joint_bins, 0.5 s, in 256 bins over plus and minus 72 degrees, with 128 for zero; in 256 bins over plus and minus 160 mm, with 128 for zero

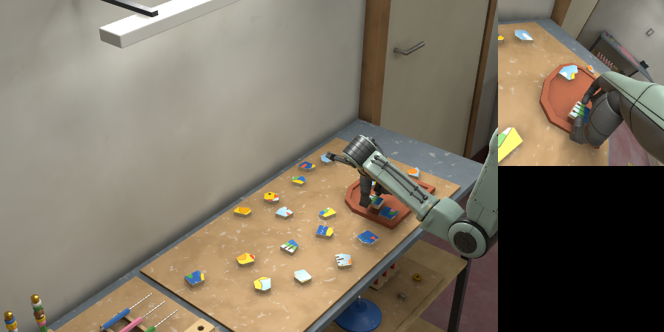R joints -1 4 108 -39 -107 76, 499 -120 51, 0 0 -100, 1 -100 0, 19, tips 22 30 129, 23 82 130, 8 54 76, -14 52 68. Torso joints 677. Base. Camera -359 1302 1227, 58 -61 -54, -74 -68 -2

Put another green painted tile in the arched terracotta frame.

128 128 125 129 130 132 9 128 128 128 128 128 128 128 128 128 128 128 128 128 128 128 128
